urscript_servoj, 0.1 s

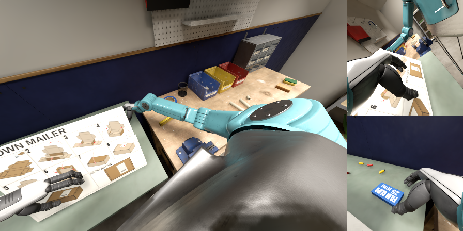R joints 36 26 -37 77 45 -42 45, 590 -134 56, 9 62 -78, 99 -15 0, 76, tips 15 2 125, 21 93 126, 4 94 125. L joints 77 65 -98 112 -46 38 104, 356 151 139, 0 -34 -94, -2 94 -34, 72, tips 15 -3 124, 21 -90 125, 4 -91 125. Torso joints 472. Base. Head -43 49. Camera 82 -53 576, 48 -45 -75, -68 -73 0
servoj([0.6305, 0.4535, -0.6542, 1.3489, 0.7898, -0.7320, 0.7901]) # right
rq_move(53) # right
set_thumb([0.015, 0.002, 0.125]) # right
set_index([0.021, 0.093, 0.126]) # right
set_middle([0.004, 0.094, 0.125]) # right
servoj([1.3392, 1.1281, -1.7182, 1.9556, -0.8026, 0.6659, 1.8229]) # left
rq_move(63) # left
set_thumb([0.015, -0.003, 0.124]) # left
set_index([0.021, -0.090, 0.125]) # left
set_middle([0.004, -0.091, 0.125]) # left
set_torso([0.472])
set_base([0.000, 0.000, 0.0000])
set_head([-0.7518, 0.8512])

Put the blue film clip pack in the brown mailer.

servoj([0.6418, 0.3825, -0.6680, 1.2792, 0.7303, -0.7021, 0.8066]) # right
rq_move(100) # right
set_thumb([0.015, 0.013, 0.125]) # right
set_index([0.021, 0.083, 0.125]) # right
set_middle([0.004, 0.082, 0.125]) # right
rq_move(62) # left
set_base([0.000, 0.000, -0.0001])
